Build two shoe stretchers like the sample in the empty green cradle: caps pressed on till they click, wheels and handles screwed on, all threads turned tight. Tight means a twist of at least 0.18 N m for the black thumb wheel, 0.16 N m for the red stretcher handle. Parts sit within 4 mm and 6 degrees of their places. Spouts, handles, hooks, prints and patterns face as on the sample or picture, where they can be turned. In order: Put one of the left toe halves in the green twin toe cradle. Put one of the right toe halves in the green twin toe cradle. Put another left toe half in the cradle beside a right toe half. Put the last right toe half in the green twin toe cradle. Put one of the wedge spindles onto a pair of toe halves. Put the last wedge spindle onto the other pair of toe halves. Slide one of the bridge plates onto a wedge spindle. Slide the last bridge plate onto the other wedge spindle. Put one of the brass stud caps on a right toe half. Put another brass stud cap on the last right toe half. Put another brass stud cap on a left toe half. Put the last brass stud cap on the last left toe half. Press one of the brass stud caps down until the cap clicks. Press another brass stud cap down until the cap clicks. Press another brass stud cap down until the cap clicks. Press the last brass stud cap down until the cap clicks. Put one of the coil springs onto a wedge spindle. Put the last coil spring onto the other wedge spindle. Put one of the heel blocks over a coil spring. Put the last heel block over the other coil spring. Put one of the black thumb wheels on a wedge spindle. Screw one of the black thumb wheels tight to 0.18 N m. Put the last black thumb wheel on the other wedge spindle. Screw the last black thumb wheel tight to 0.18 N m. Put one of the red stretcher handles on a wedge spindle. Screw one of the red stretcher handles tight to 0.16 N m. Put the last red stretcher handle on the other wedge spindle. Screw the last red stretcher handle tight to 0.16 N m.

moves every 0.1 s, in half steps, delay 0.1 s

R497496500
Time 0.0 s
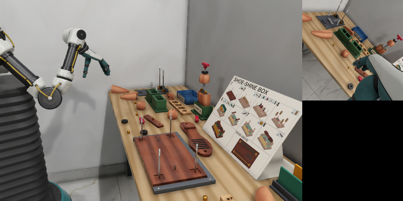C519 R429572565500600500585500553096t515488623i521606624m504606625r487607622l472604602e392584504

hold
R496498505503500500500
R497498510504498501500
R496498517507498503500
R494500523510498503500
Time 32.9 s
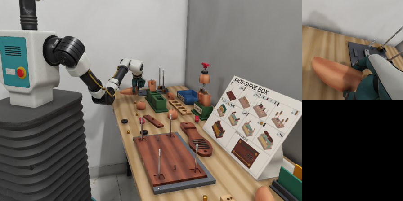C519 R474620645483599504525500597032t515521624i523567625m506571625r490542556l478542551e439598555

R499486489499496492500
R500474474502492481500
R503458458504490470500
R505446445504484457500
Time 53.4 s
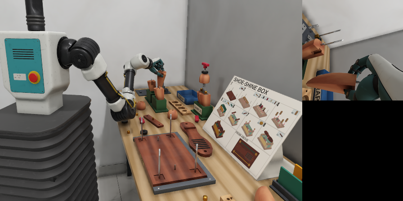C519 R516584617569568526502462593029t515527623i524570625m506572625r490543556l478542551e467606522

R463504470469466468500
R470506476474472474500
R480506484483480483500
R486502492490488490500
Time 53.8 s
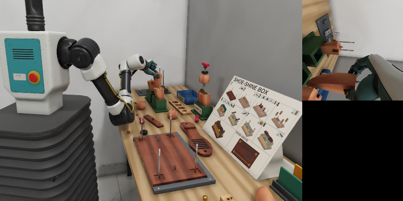C519 R509585612576557531472486595029t515527623i524570625m506572625r490543556l478542551e467609515

R492500494t502522493
hold
hold
hold
R497504500
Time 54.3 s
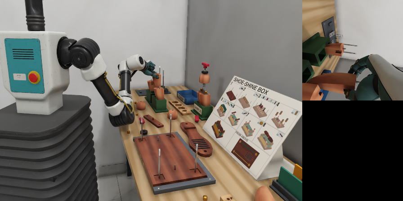C519 R508586611577556531470488595029t515527623i524570625m506571625r490543556l478542551e467609515

R497514500
R500530497
R502538494501500498500
R503540493
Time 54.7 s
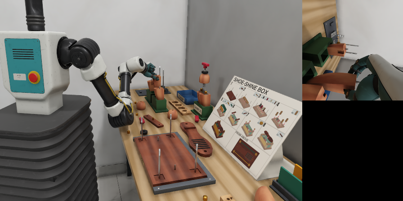C519 R508591611577556531470488595029t515527623i524570625m506571625r490543556l478542551e466610511

R502534494
R501524496
R500518497
hold
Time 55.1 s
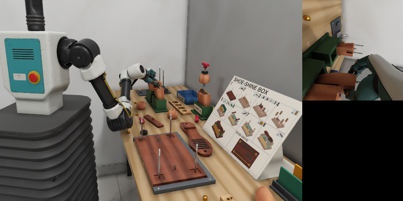C519 R509598610577556532470488595029t515527623i524570625m506571625r490543556l478542551e465611506

hold
R497496498
hold
R497496498498500499500t502519495i498488497m499487495
R497496500494500498500t501513497i498491497m499490496
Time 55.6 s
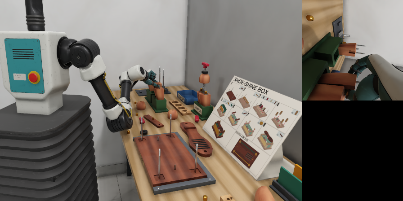C519 R509599610577556531470489595029t515527624i524570625m506571625r490543556l478542551e465612506

R497498500488500496500t501509498i499493498m500492497
R496502502477500494500t500506499i499494499m500494498
R496504502466500491500t499504499i500495499m500495498
R496506502462500490500t497503500m500496499
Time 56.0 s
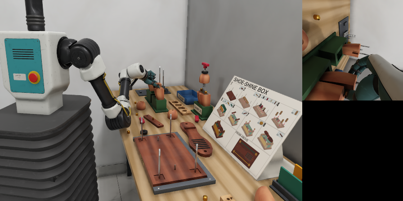C519 R509600610579556525469502595030t518526624i523571625m506571625r490543556l478542551e463611510

R497508500463500491500i500496499
R498506499469500493500t496504500m501498500r500500501l501499501
R500502497481502495500t497505499
R500500497490502497500t497504499i500495500m500499500r500500502l501499502
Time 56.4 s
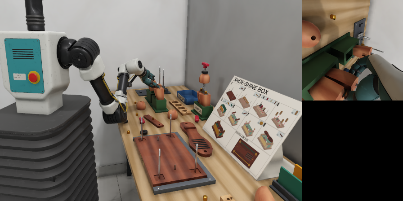C519 R509602611582556511470526592034t517523625i524574625m506571625r490542557l478541552e457609523

Rr500499502
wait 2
Rt498502500i500495500m500499500l500500501
Rt499501500i500498500l500500501
Rt500499500i500501500m500501500l500500499
Rt500496500i500503500m500503500l500500499
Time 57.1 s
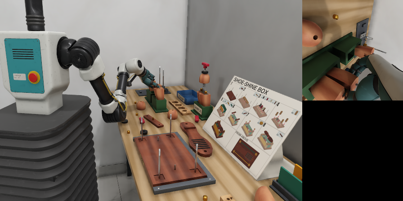C519 R509602611583556510470528591036t516523625i524576626m506572625r490542559l478541554e457609524

Rt500494500i500504500m500505500
R500496497t500486500i500508499m500510500r500500502l501499502
Rt499483500m500508500r500499505l501498503
Rt499481500i500502499m500504500l500499502
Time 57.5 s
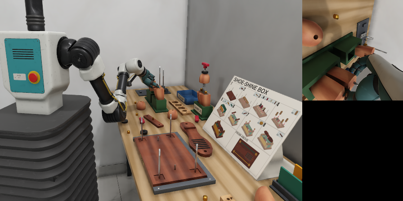C519 R509602611583555509470529591046t516522624i524584625m506582625r490541561l479540555e457609524

Rt499480500i500498500r500499504l500500502
Rt499480500r500500502l500500502
R499496494t500484499r500500502
R494490498t500501500l501500502
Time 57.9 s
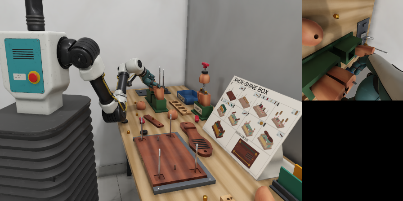C519 R509602610583555509471529591062t514506624i524583625m506582625r490540565l478539557e457609524

R488480498t501502501
R480464497t501503501l501500502
R473450496502500501500t501503500i500497500m500497500
R474438497502502504500t500504500l500500501
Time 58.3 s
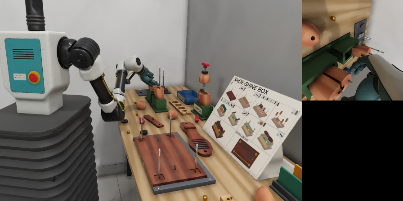C519 R506596610583556509471528591058t515508624i524582625m506582625r490540566l479539559e454608527

R484430500502504510500t500505500
R515420504506506525500t500502500
R545414508508510537500t500504500i500497500m500497500r500500498l500500498
R558410508509512543500t500502500i500499500m500499500r500500501l501500500
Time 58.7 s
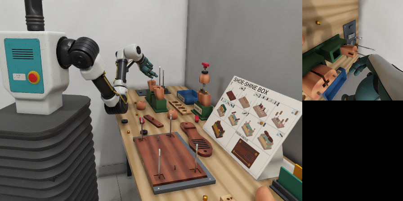C519 R508580611573568508471520594052t515512624i524579625m506579625r490540565l479539559e466599537

R553416507509512543500t500504500i500498500m500498500r500500499l500500499
R545424505508510537500t500501500i500501500m500501500r500500501l500500501
R535436505507508529500
R523456503505506519500
